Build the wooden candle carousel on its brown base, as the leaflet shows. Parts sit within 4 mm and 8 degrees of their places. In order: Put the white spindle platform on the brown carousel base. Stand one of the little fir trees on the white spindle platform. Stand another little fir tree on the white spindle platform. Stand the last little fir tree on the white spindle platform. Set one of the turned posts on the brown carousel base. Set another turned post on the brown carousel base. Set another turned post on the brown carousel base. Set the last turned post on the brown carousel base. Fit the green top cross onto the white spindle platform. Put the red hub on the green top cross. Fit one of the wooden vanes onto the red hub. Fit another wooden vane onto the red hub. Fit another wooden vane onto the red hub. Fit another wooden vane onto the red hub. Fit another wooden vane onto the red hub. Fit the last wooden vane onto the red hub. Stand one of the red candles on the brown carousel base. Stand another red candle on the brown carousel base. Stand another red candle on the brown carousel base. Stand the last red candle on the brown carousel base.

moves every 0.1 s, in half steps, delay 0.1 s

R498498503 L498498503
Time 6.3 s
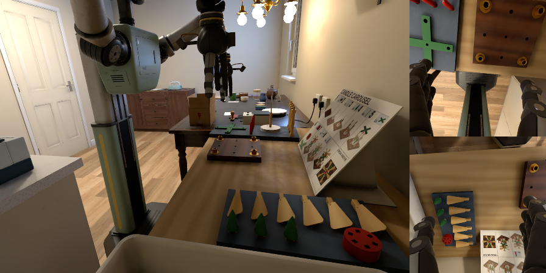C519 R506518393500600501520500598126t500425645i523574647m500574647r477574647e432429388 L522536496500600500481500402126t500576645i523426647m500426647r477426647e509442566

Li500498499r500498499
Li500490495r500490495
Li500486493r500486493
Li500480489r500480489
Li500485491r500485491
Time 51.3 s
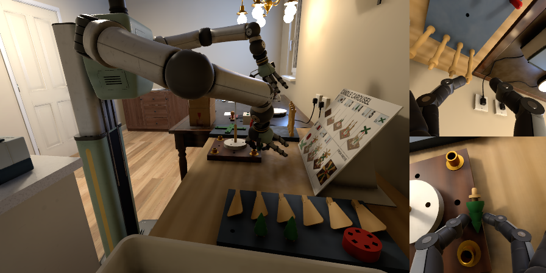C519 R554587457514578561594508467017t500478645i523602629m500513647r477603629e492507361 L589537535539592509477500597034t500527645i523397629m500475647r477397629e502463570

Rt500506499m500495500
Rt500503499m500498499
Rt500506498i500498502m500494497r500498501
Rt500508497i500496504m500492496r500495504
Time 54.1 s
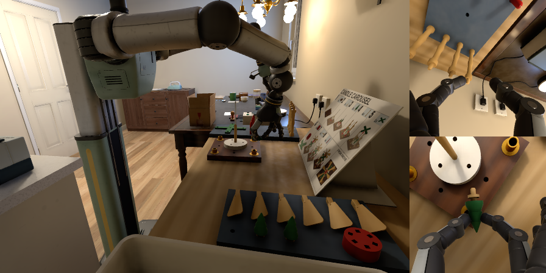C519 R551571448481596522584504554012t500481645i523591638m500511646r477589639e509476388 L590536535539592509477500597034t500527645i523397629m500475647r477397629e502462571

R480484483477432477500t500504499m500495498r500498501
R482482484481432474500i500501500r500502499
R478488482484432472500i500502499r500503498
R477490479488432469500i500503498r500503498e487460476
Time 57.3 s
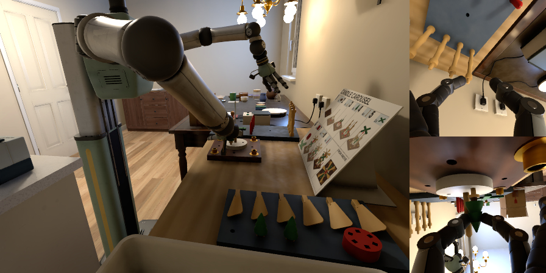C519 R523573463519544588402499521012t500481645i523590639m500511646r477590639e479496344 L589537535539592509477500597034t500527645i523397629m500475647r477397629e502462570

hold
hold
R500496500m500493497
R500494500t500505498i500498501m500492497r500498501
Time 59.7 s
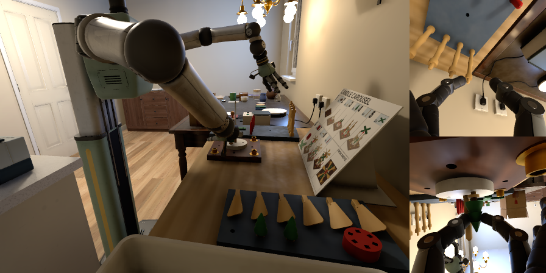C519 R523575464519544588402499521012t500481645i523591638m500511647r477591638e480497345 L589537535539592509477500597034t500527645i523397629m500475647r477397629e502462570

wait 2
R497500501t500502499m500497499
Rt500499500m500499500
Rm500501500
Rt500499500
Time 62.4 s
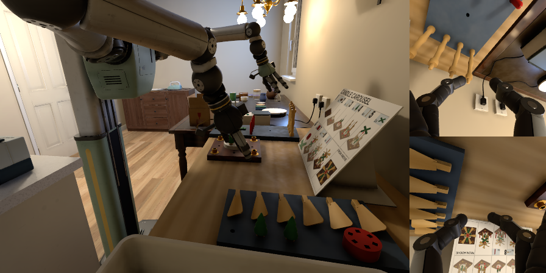C519 R527563388541591508487497599029t500475646i523601631m500522647r477603629e450477328 L589537535539592509477500597034t500527645i523397629m500475647r477397629e502463570

R514504403500560523500e529488510
R513504402504560521500e523490509
R506506401502560515500e510496503
R495506396500556504500e483506494
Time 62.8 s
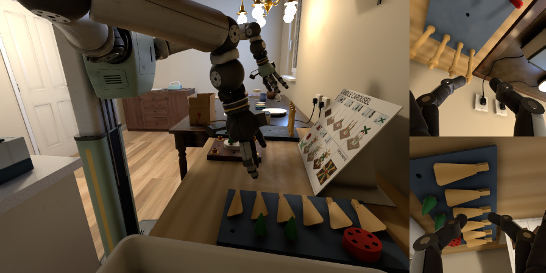C519 R530565363525597493538497592029t500475646i523600631m500522647r477603629e452474328 L590537535539592509477500597034t500527645i523397629m500475647r477397629e502463570

R484506399496550495500
R477512411493542489500
R480518432490530489500
R489524460492516493500
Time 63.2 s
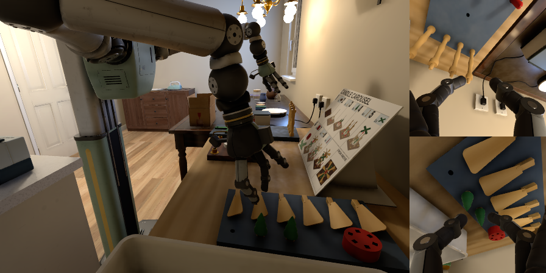C519 R526568343526595481565497576029t500475646i523600631m500523647r477603629e443478326 L589537535539592509477500597034t500527645i523397629m500475647r477397629e502463570

R498526485495506497500
R499516497
hold
hold
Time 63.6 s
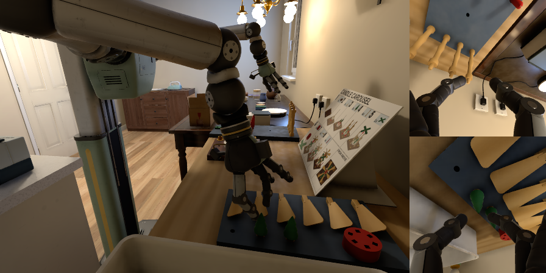C519 R526572341527594478567498574029t500475646i523600631m500523647r477603629e443479326 L590537535539592509477500597034t500527645i523397629m500475647r477397629e502463570

hold
R499498502
hold
R501508503
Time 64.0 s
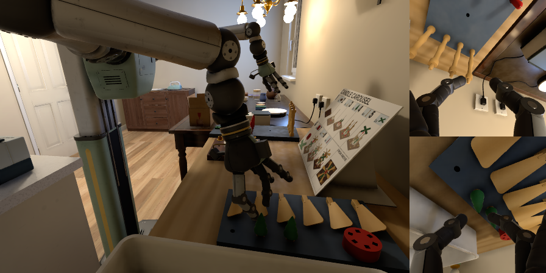C519 R526572341527594478567498574029t500475646i523600631m500523647r477603629e443479326 L589537535539592509477500597034t500527645i523397629m500475647r477397629e502463570

R501526503498502499500
R502536501
R502532501
R500518500
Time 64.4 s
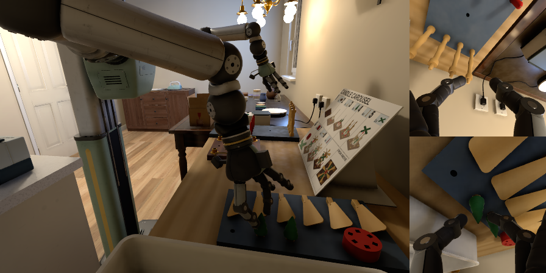C519 R527578341527594478567498574029t500475646i523600631m500523647r477603629e446480326 L590537535539592509477500597034t500527645i523397629m500475647r477397629e502463570

hold
R499498502
hold
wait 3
R498496503
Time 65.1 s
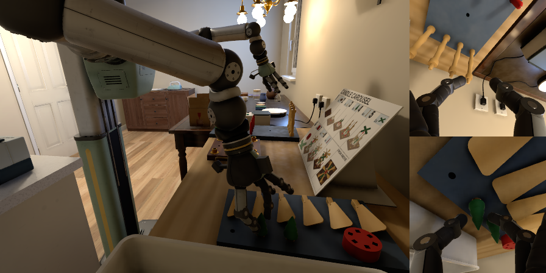C519 R527579341527594478567498574029t500475646i523600631m500523647r477603629e446480326 L590537535539592509477500597034t500527645i523397629m500475647r477397629e502463570

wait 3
R498498503t500505500i500502498m500496500
R497498505t500507500m500494500
hold
Rt500507499m500494499
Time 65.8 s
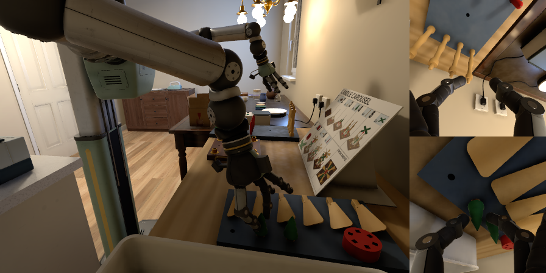C519 R527579342527594478567498574020t500480646i523600632m500518647r477603629e446480326 L589537535539592509477500597034t500527645i523397629m500475647r477397629e502463570

Rt500507499m500494499
Rm500494500
Rt500501500m500499500
Rt500503499i500502498m500494498r500498502
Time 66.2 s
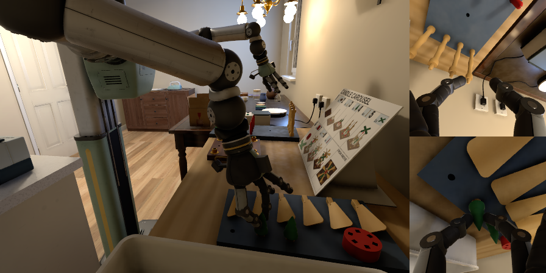C519 R527579342527594478567498574013t500484645i523600632m500515647r477603629e446480326 L589537535539592509477500597034t500527645i523397629m500475647r477397629e502463570

Rt500505498i500498502m500491496r500494505
Ri500496504
Rt500506498i500495504m500491497r500494505
Rt500506498i500495504r500494505
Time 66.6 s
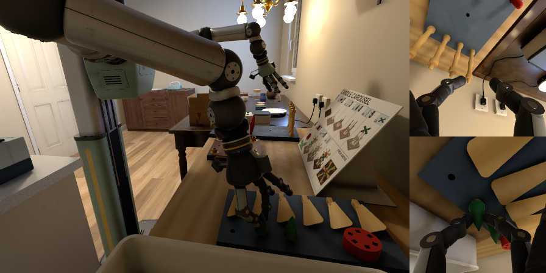C519 R527579342527594478567498574012t500484645i523595635m500514646r477597634e446480326 L590537535539592509477500597034t500527645i523397629m500475647r477397629e502463570

Rr500494505
Ri500498501
R499490502
R499480502
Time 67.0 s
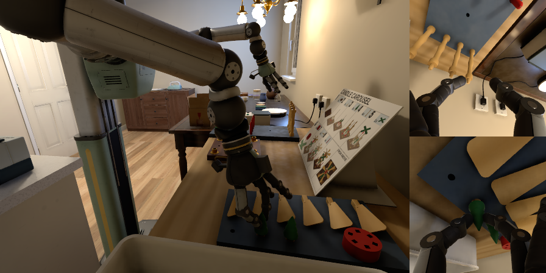C519 R527579342527594478567498574012t500485645i523591638m500514647r477592638e446480326 L589537535539592509477500597034t500527645i523397629m500475647r477397629e502463570

R496474502i500497502
R495470504500498500500i500495503
R499460513500492500500
R501452529500482500500
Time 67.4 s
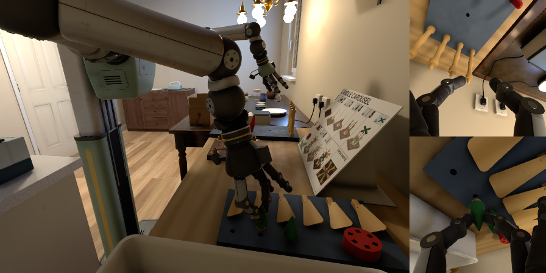C519 R527572343528594478565498576011t500485645i523587641m500514647r477591639e444480326 L589537535539592509477500597034t500527645i523397629m500475647r477397629e502463570

R502456558500464500500i500497502
R505466585500446500500
R507476596502438501500
R507484596502436501500
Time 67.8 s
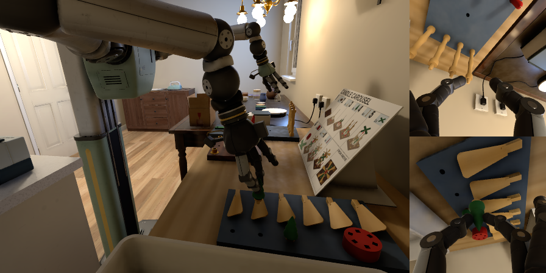C519 R529565359533594490534498594011t500485645i523585642m500514647r477591639e444479326 L589537535539592509477500597034t500527645i523397629m500475647r477397629e502463570

R507492593500434500500
R507496589501436498500
R506498586503436499500i500501499
R506498583502436501500e539488512
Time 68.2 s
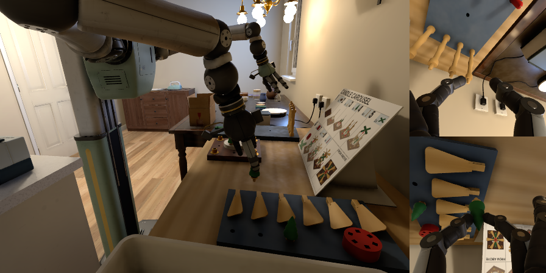C519 R530564379533594507485497599011t500485645i523584642m500514647r477591639e450478327 L590537535539592509477500597034t500527645i523397629m500475647r477397629e502463570

R508496582500436500500e550484518
R509496581501436498500i500499500e554484523
R507498581501436498500
R506496579500438500500i500497501
